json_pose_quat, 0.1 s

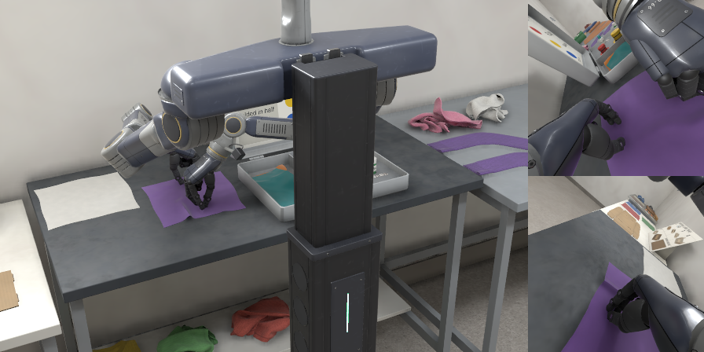R 425 91 15, 0 0 -100, 8 100 0, 0, tips 16 39 125, 24 48 125, 6 47 126, -10 40 66, -22 39 60. L 583 80 16, -1 0 -100, 9 100 0, 28, tips 15 -35 124, 24 -74 126, 7 -83 125, -10 -40 66, -21 -39 60. Base. Camera -1145 629 924, 81 -38 -45, -44 -90 -3
{"right": {"position": [0.425, 0.091, 0.015], "rotation": [0.001, 0.040, 0.999, 0.001], "gripper": 0.000, "thumb": [0.016, 0.039, 0.125], "index": [0.024, 0.048, 0.125], "middle": [0.006, 0.047, 0.126], "ring": [-0.010, 0.040, 0.066], "little": [-0.022, 0.039, 0.060]}, "left": {"position": [0.583, 0.080, 0.016], "rotation": [0.004, -0.044, -0.999, 0.000], "gripper": 0.028, "thumb": [0.015, -0.035, 0.124], "index": [0.024, -0.074, 0.126], "middle": [0.007, -0.083, 0.125], "ring": [-0.010, -0.040, 0.066], "little": [-0.021, -0.039, 0.060]}, "base": [0.000, 0.000, 0.000]}

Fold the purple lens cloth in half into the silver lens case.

{"right": {"position": [0.425, 0.092, 0.021], "rotation": [0.001, 0.040, 0.999, 0.002], "thumb": [0.015, 0.044, 0.124], "index": [0.024, 0.047, 0.125], "little": [-0.021, 0.039, 0.060]}, "left": {"position": [0.583, 0.080, 0.021], "rotation": [0.000, -0.039, -0.999, 0.005], "gripper": 0.026, "thumb": [0.015, -0.037, 0.124], "index": [0.024, -0.073, 0.126], "little": [-0.021, -0.040, 0.059]}}
